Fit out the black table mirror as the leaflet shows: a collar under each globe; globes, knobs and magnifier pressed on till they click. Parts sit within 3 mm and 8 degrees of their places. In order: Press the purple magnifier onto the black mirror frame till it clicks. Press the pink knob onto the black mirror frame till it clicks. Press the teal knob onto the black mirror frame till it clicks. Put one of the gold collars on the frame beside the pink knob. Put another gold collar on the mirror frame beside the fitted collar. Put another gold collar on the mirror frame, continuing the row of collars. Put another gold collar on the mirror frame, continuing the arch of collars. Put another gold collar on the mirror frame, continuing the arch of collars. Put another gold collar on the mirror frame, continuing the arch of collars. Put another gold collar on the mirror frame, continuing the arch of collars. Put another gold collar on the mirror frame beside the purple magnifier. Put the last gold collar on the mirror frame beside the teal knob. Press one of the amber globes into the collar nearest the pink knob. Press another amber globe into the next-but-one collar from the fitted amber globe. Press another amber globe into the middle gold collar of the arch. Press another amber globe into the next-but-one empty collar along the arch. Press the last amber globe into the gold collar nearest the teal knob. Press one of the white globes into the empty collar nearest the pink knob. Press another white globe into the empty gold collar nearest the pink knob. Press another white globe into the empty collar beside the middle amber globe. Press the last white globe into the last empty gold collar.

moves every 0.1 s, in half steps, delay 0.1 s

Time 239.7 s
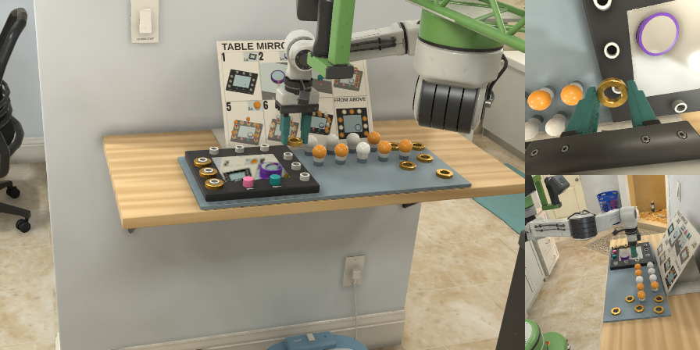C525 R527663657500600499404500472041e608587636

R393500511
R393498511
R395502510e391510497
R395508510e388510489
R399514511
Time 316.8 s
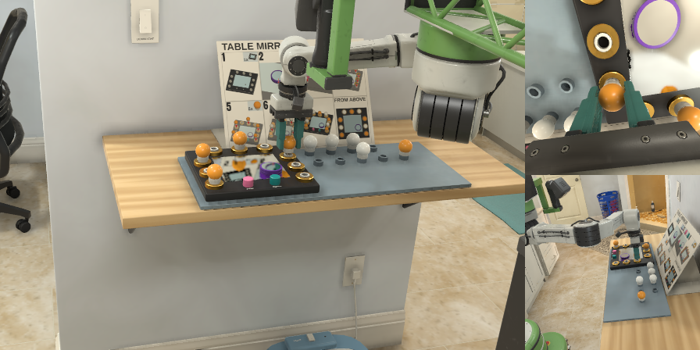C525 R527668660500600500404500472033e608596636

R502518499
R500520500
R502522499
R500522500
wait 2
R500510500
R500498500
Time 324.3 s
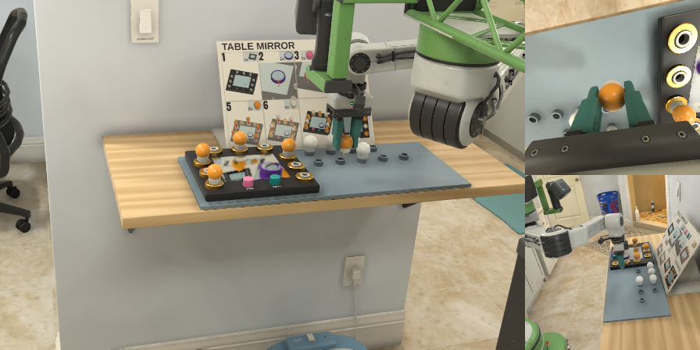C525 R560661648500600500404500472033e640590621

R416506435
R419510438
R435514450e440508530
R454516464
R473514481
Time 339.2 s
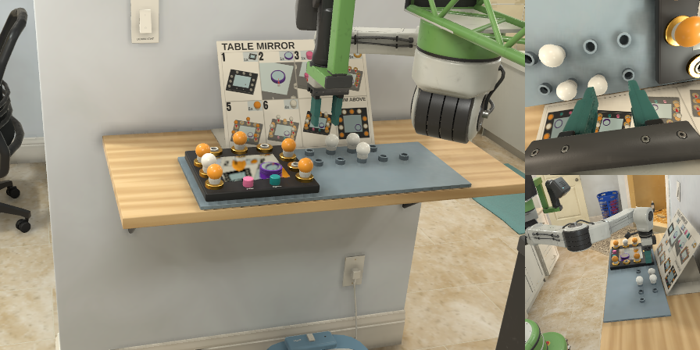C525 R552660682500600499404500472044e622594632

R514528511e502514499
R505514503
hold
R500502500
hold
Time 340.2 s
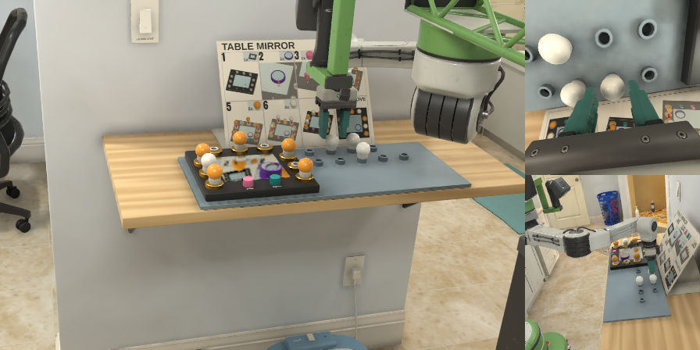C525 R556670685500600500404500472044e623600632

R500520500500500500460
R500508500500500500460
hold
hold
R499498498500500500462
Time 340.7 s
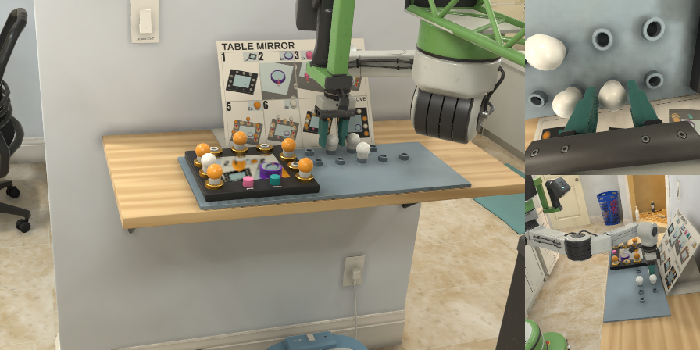C525 R556675685500600499404500472038e622603632

hold
hold
R500500500
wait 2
R500484500
R500466500
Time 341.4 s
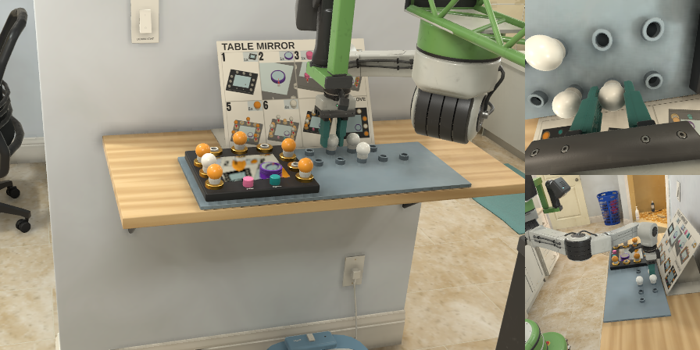C525 R556675685500600499404500472033e622603632

R495436497e504460501
R486416496e494444502
R456422486
R424442476500500500500
R404460470
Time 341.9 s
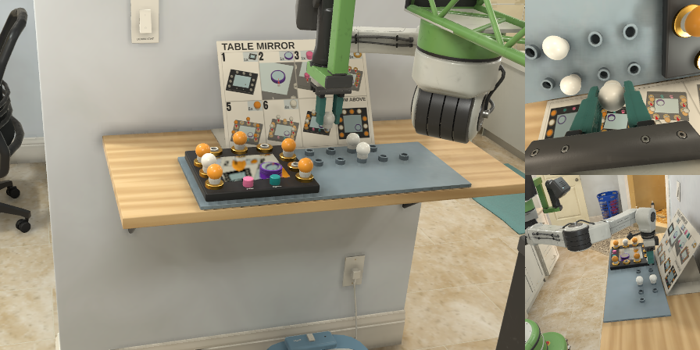C525 R550658683500600500404500472033e621593632

R399474469e430484518
R395482469e425484516
R395486469e419494516
R395488469e416500512
R397488468e418494505
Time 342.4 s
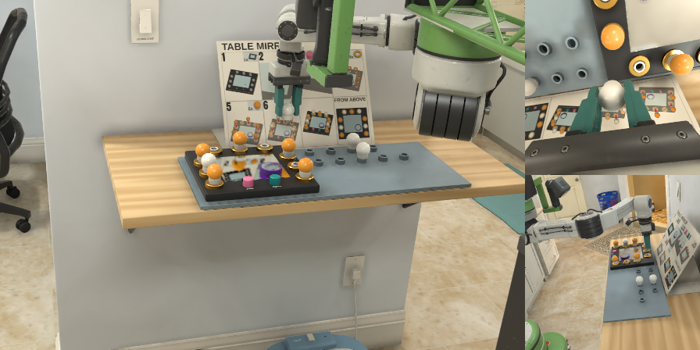C525 R522652675500600500404500472033e602590637

R397490468e413498503
R397492468e410502499
R395498469e408504494
R397512470e407506488
R409534473
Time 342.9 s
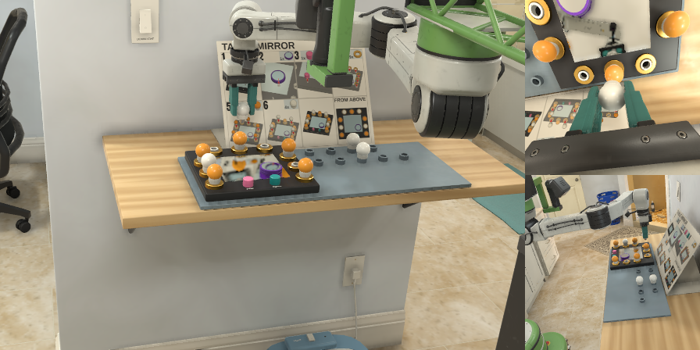C525 R497650667500600500404500472033e578589637

R424554476
R454564484
R479558494
R496538501
R500518500
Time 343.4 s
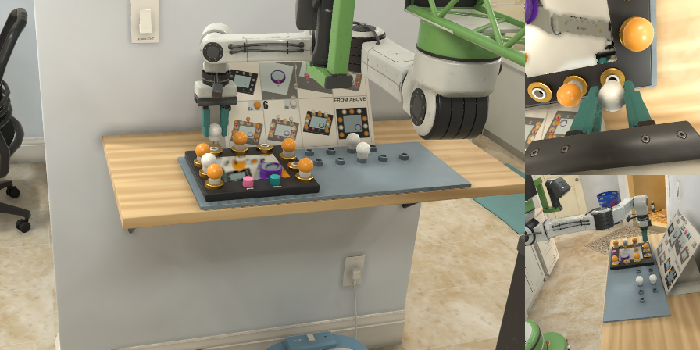C525 R481664662500600500404500472033e562598635

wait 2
R500500500
hold
R500502500
R502508499
R502514499e498504501
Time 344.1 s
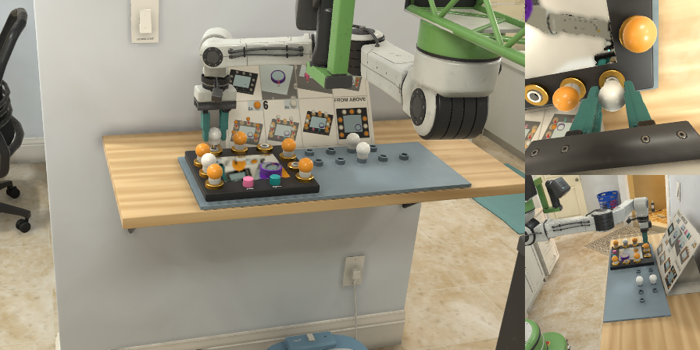C525 R480666663500600500404500472033e561599635

R500518500e499504502
R500518500e496504499
R500518500e500510500
R500520500e502514499
R500522500e499514498
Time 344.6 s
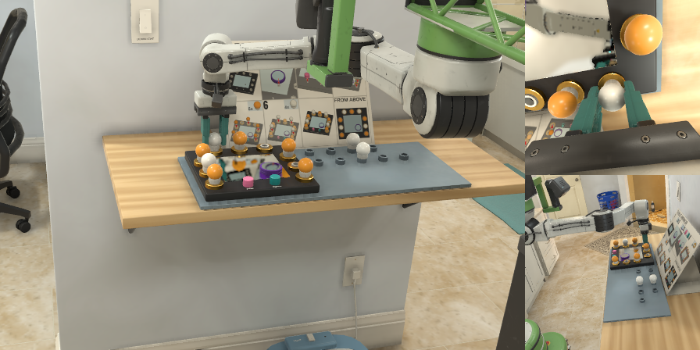C525 R480669662500600500404500472033e561600635

R500522500
hold
hold
hold
hold
R500510500
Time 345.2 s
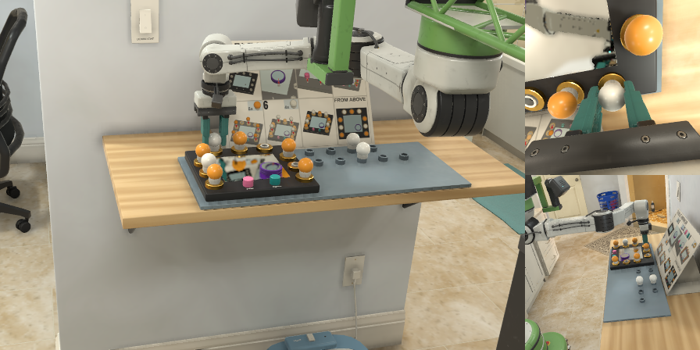C525 R480669662500600500404500472033e561601634

R500498500
R500496500
hold
hold
R500496500500500500511
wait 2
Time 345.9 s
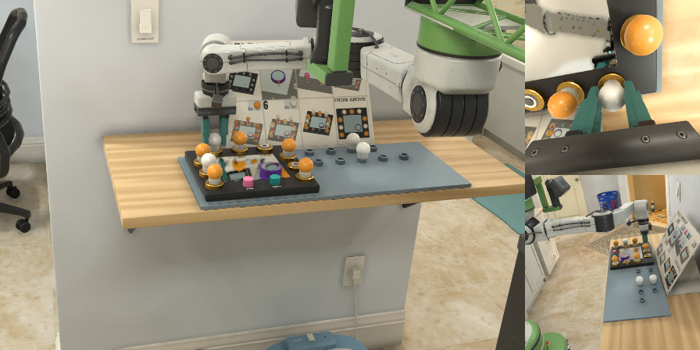C525 R480669662500600500404500472033e561601635

hold
hold
hold
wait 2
R500476500
R502448499
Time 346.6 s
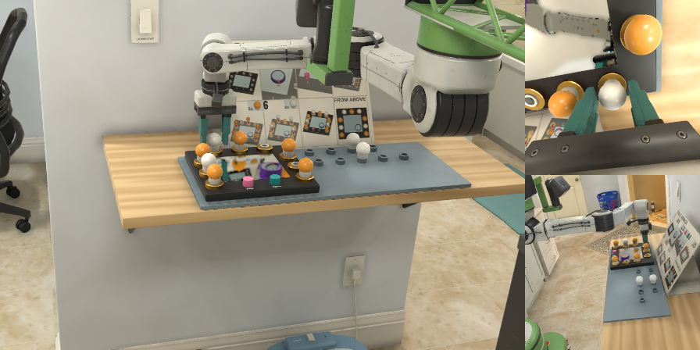C525 R481669662500600500404500472044e561600635

R511422501
R524412503e526444505
R552424508
R579450508
R599478510
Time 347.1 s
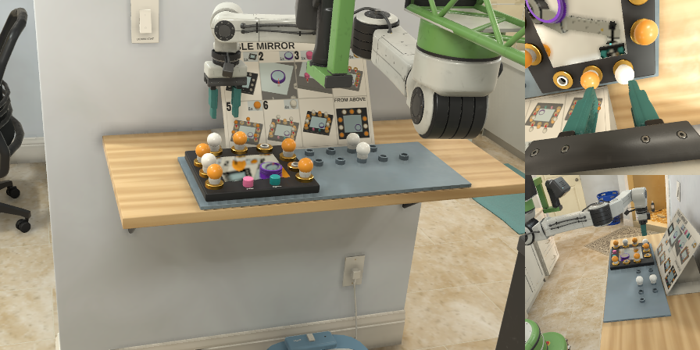C525 R488650664500600500404500472044e568590636

R603498511e599492510
R604512513e597496505
R603518511
R603522511
R603520511
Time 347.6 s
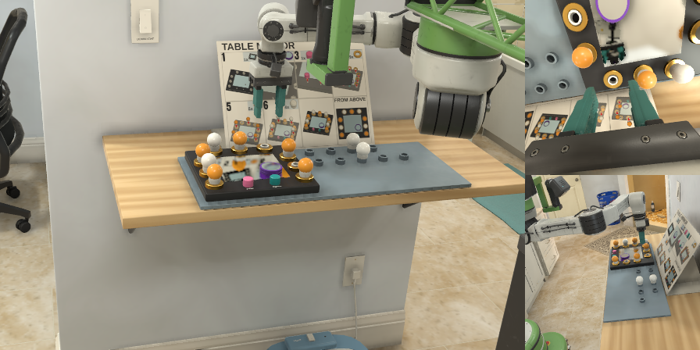C525 R516651666500600500404500472044e594588638

R604520513e589506484
R603520511e589500478
R601520512
R601520512
R601520512
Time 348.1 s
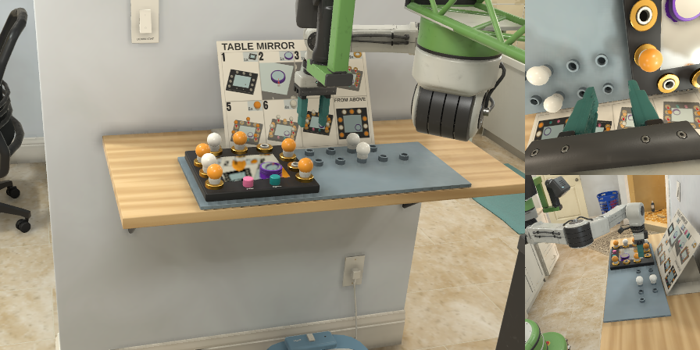C525 R543656670500600500404500472044e619591633

R603520511e575506465
R601524512e572504462
R597524511
R580526510
R556524506
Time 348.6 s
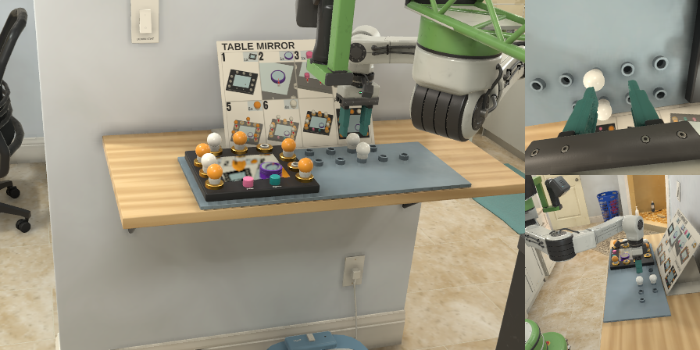C525 R570663673500600500404500472044e638594624

R528518504
R509510502
R500504500
hold
hold
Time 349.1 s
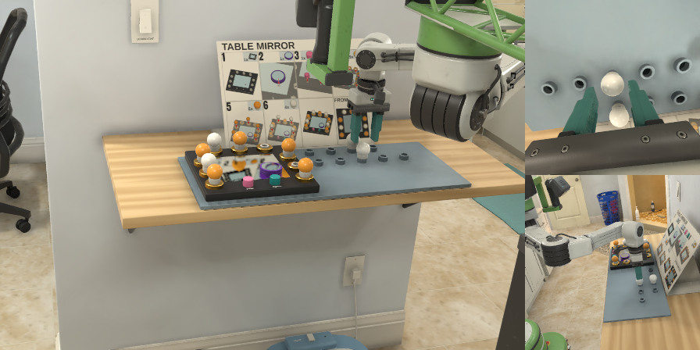C525 R575666673500600500404500472044e643597621

R500518500
R500538500
R500542500e498522501
R500532500500500500460e498514501
R500518500500500500460e498508501
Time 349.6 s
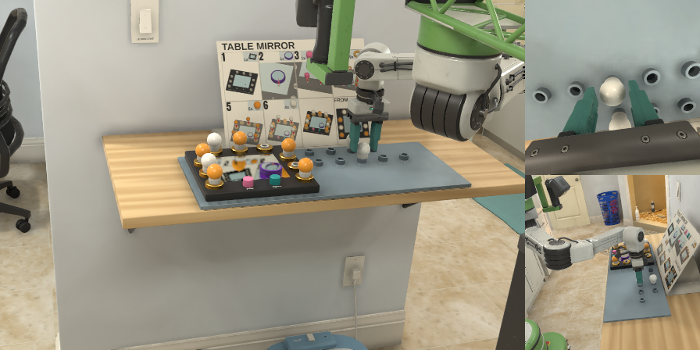C525 R575673673500600500404500472044e642600621

R499508498500500500460e500504500
hold
R500502500500500500460
R500498500500500500490
R500500500500500500490
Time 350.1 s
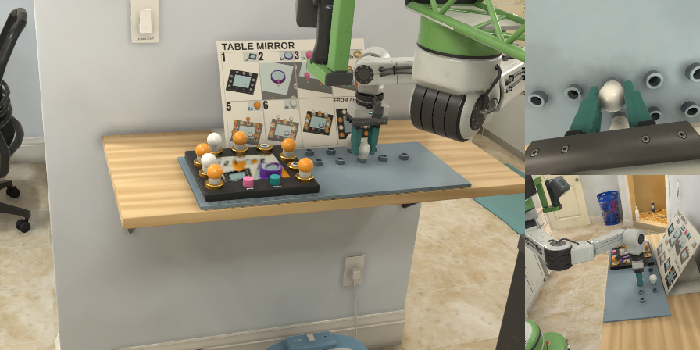C525 R575675673500600500404500472033e642601621

R500498500500500500490
R500500500500500500490
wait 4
R499484498
R499468498
R496442499
R484426501
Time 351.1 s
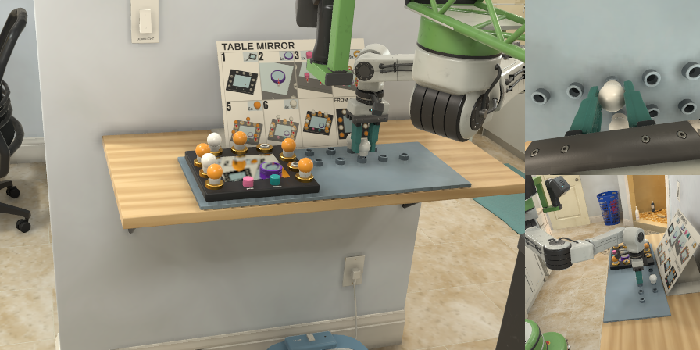C525 R575672673500600500404500472033e642600621

R449440498e470460519
R416468498
R397488497
R395496498
R394502496e421500536
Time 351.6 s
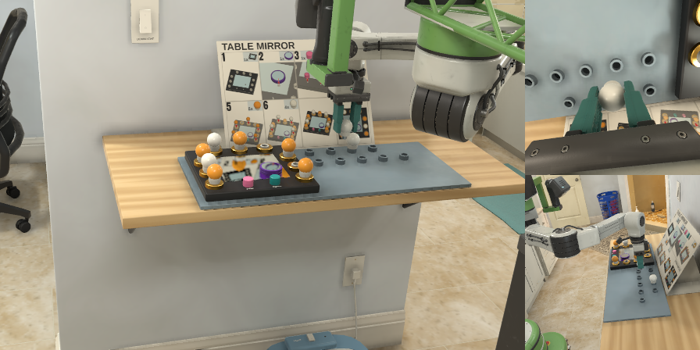C525 R560660673500600500404500472033e632593627

R394504496
R393506498
R393508498
R395508498e408508521
R399510496e411506516
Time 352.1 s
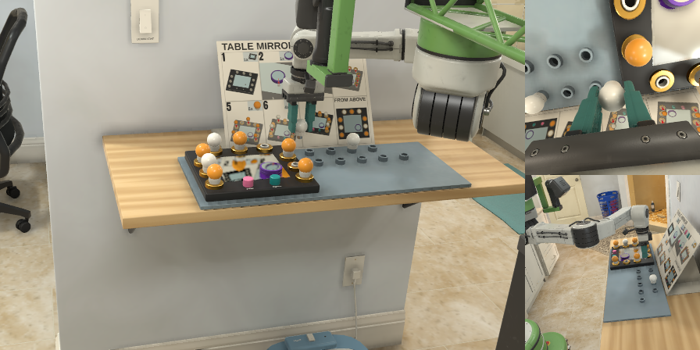C525 R531661672501600499404500472033e608595636

R418516497e426510509
R441520497e447514503
R470512498
R490508501
R500504500
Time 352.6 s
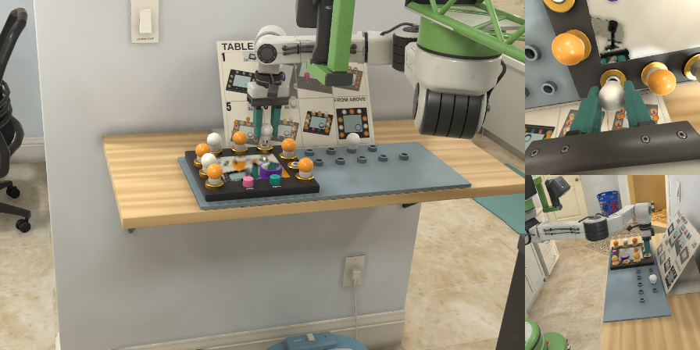C525 R512665672500600500404500472033e591598638

hold
hold
hold
R500502500
R500504500
R499508498
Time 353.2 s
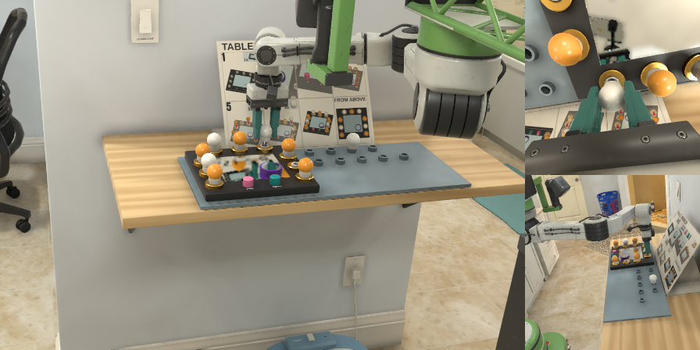C525 R512666672500600500404500472033e591598638

R501512498
R500516500
R500522500
R500520500
R500520500
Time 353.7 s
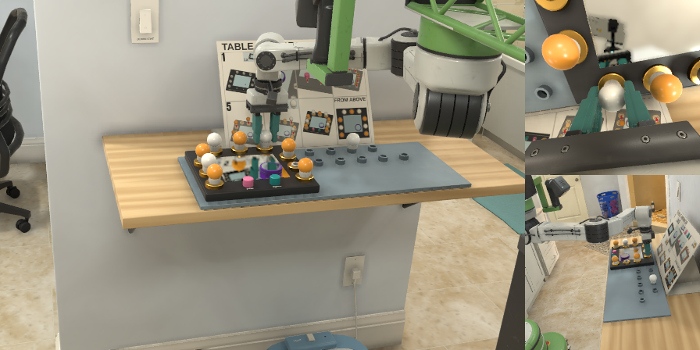C525 R512669672500600500404500472033e591600638

R500522500
R500522500
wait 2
R500510500
R500498500
R500496500
hold
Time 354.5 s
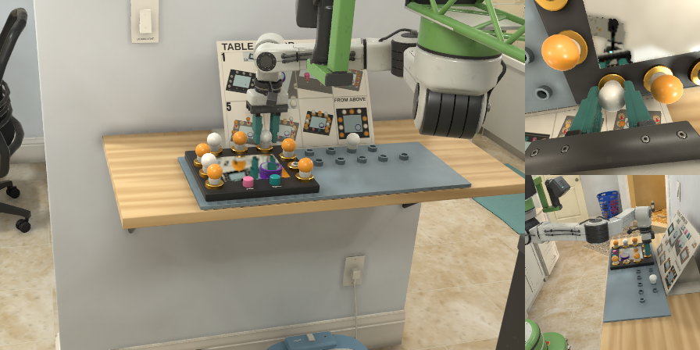C525 R512670672500600500404500472033e591601638

hold
R498496501500500500511
hold
hold
hold
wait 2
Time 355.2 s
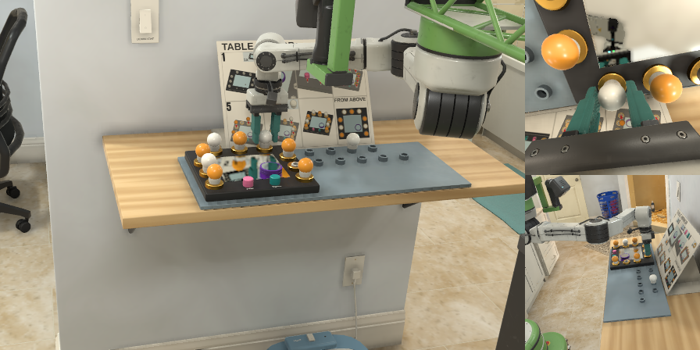C525 R512669672500600500404500472043e591601638

hold
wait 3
R502476499
R502448499e506466500
R511422503e514446498
R523414508
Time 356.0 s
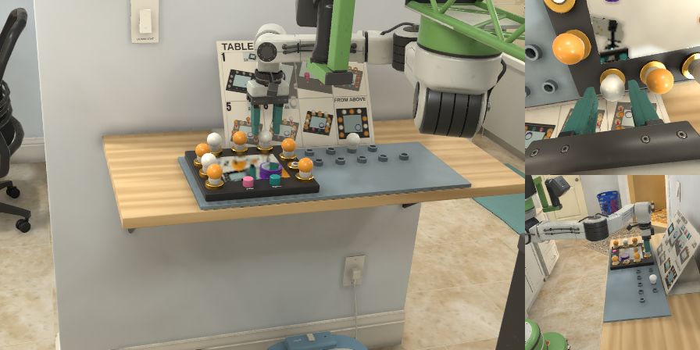C525 R512662672500600500404500472044e591597638

R553430516
R580458522
R596492528e574496491
R596510530e577502486
R598522529e571510485
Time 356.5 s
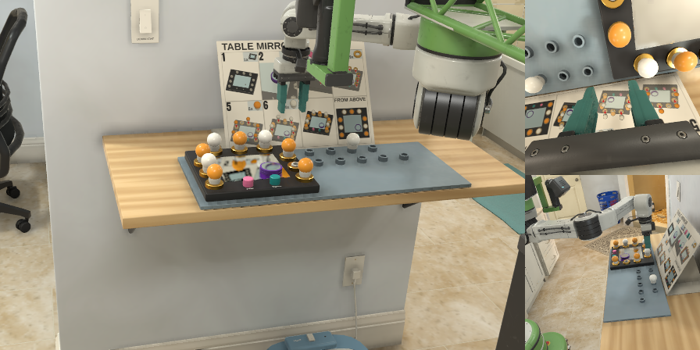C525 R530650677500600500404500472044e604589637

R598528529500500500500e570512482
R596532528
R596532528
R594534529
R591534527e548514480
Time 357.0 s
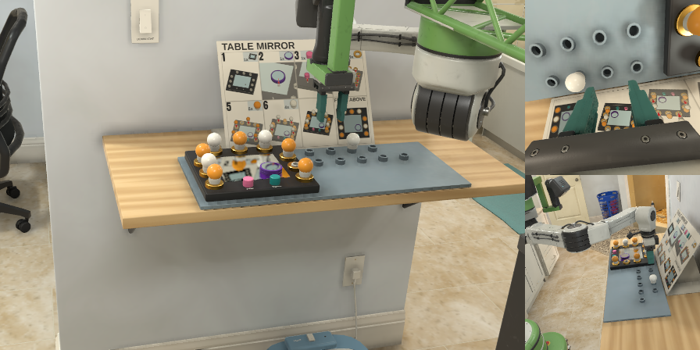C525 R556658685500600500404500472044e622593632

R573534520
R553528516
R528522509
R509512502
hold
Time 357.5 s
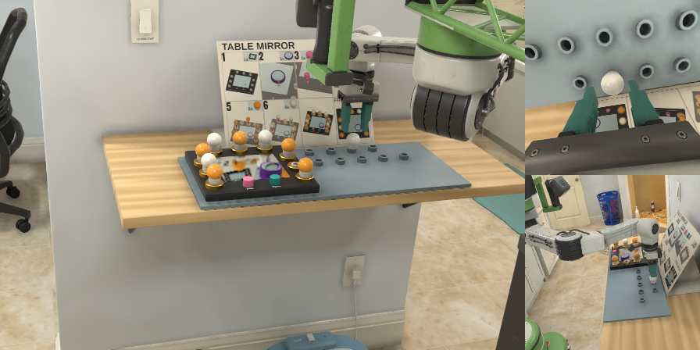C525 R571666689500600500404500472044e631598628

R500500500
hold
hold
R499518498
R499538498
R500542500
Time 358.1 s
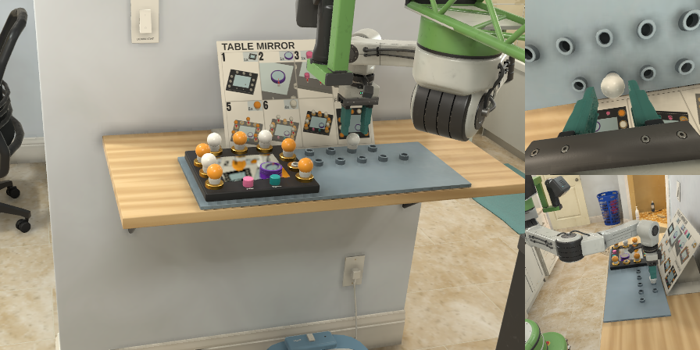C525 R571669689500600500404500472044e631599628

R500532500500500500460
R500520500500500500460
R500508500500500500460
hold
hold
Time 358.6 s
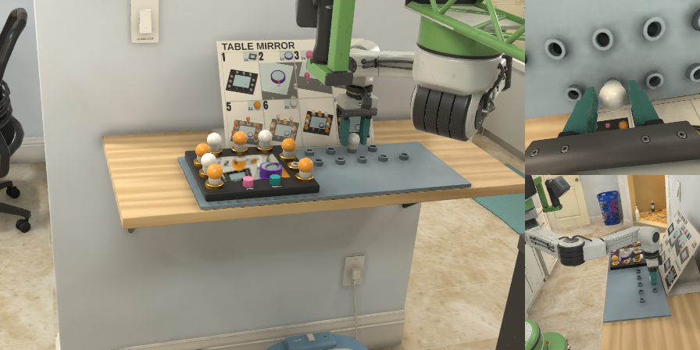C525 R571675689500600500404500472044e630604628

R499498498500500500462
hold
hold
R500500500
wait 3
R500486500e502484499
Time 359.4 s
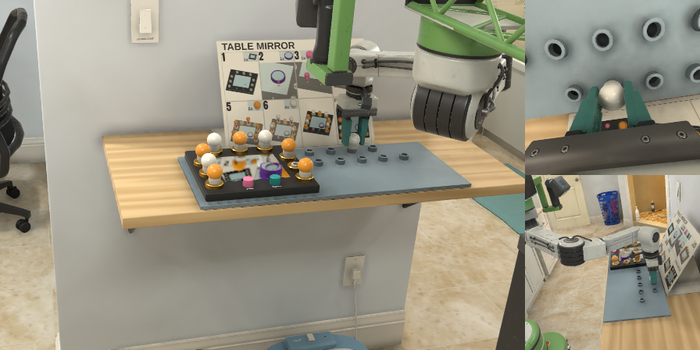C525 R571675689500600500404500472033e630604628

R499468498
R494440495
R488424487
R469430465
R449448442e501464498
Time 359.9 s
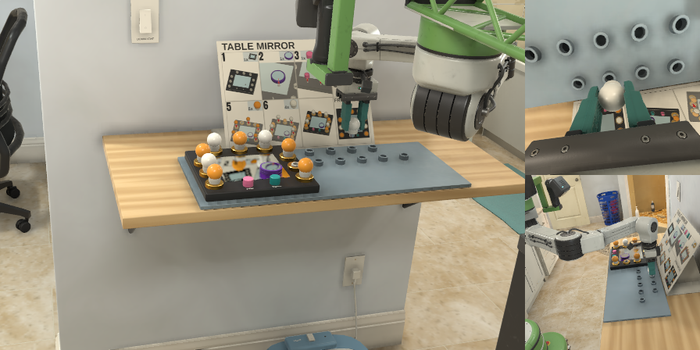C525 R569662687500600500404500472033e631597628

R437468427e494472502
R433484422e487486506
R431498420e480498510
R431504420e478500511
R431506420e472500512
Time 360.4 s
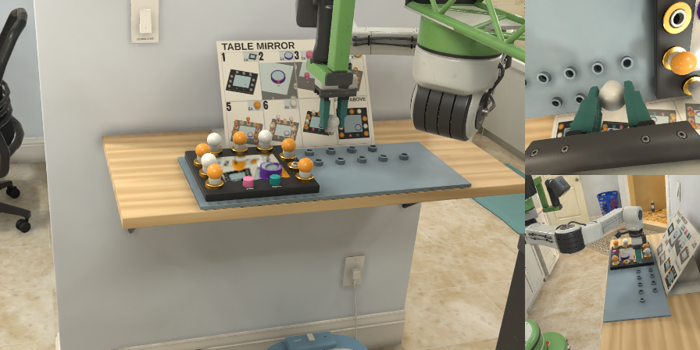C525 R551656667500600500404500472033e629592629

R431508422e467502514
R431514422
R435522427
R453532445
R471536467
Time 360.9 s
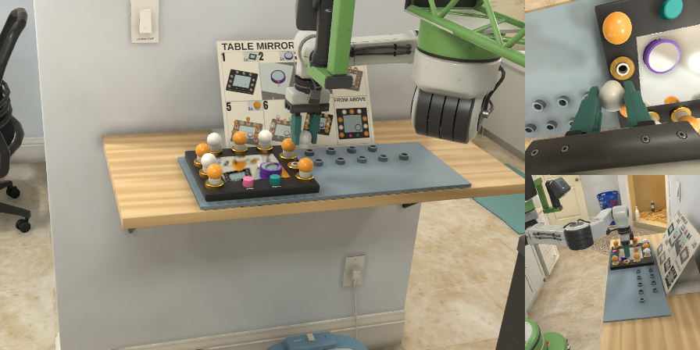C525 R534661648500600500404500472033e619593633

R487528485
R496514495
R500504500
hold
R500500500
hold
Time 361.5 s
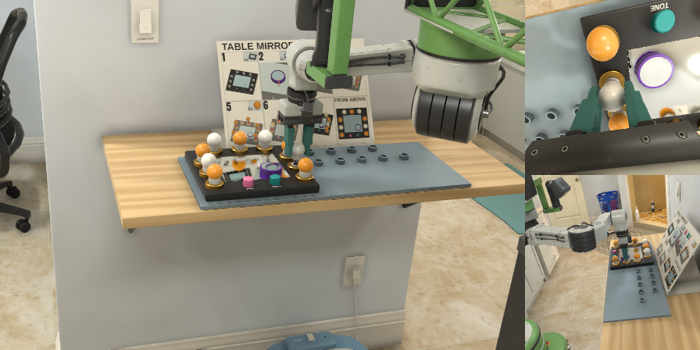C525 R531666645500600500404500472033e616597634

R500500500
R500508500
R500516500
R500518500
R500518500
R500520500
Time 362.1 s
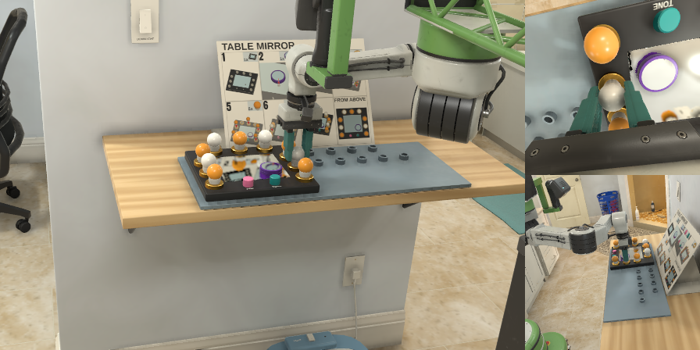C525 R531669645500600500404500472033e616599634

R500520500
R500522500
R500522500
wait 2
R500510500
R500498500
R500496500
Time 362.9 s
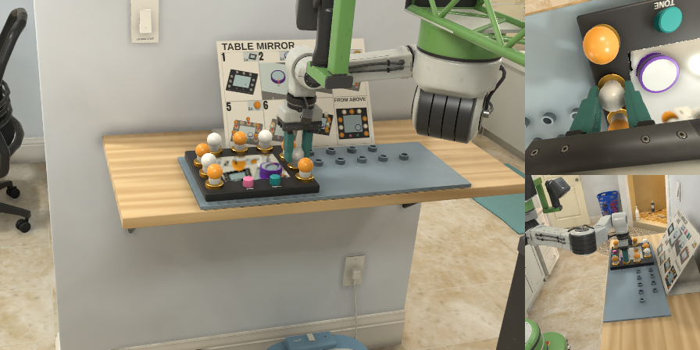C525 R531669645500600500404500472033e616600634

hold
hold
R500496500500500500511
hold
hold
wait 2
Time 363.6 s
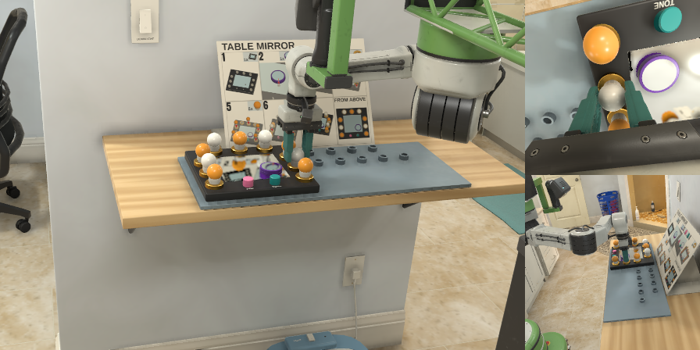C525 R531669645500600500404500472039e616600634

hold
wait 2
R499480498
R499456498
R500432500e499452498
R502418501e503444497
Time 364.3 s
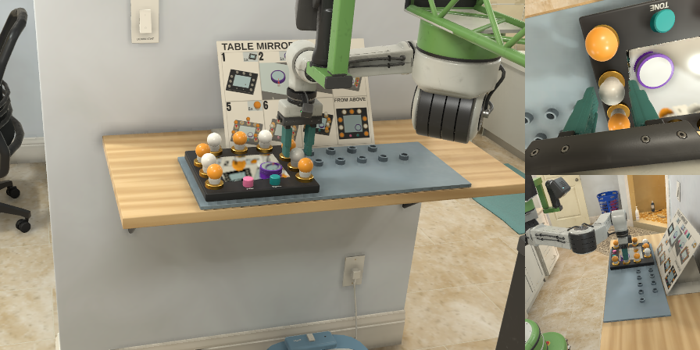C525 R531665645500600500404500472044e616598634

R508408498e510446493
R518412497e516448489
R542432494e540462480
R562448492e559470472
R564468491e559484472
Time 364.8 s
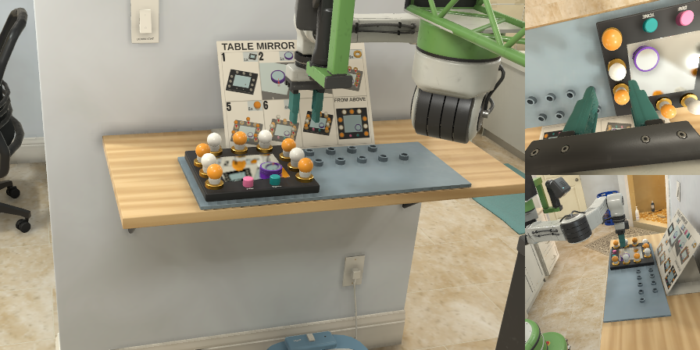C525 R535643644500600500404500472044e621584631

R550480492e545488476
R528492496
hold
hold
hold
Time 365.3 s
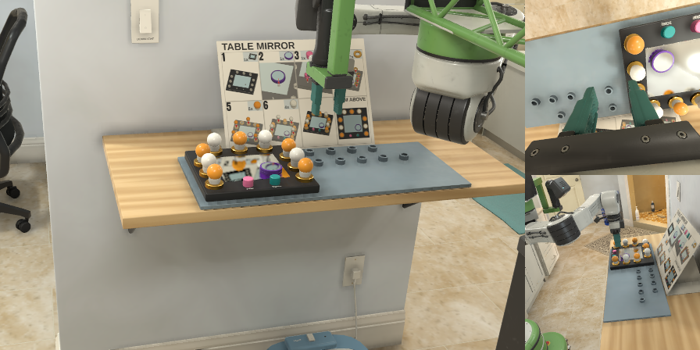C525 R546638643500600500404500472044e631581626

hold
hold
hold
hold
hold
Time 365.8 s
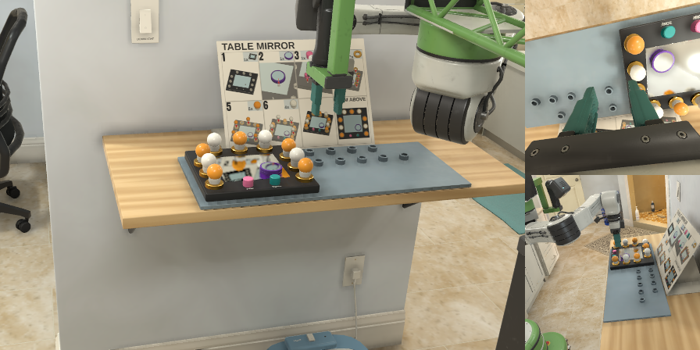C525 R546638643500600500404500472044e630581626

hold
hold
hold
hold
hold
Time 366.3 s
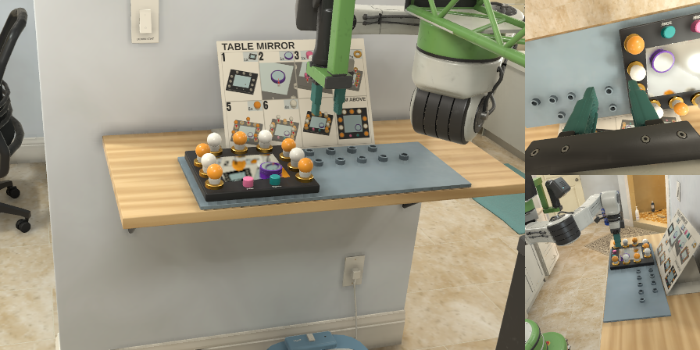C525 R546638643500600500404500472044e630581626

done
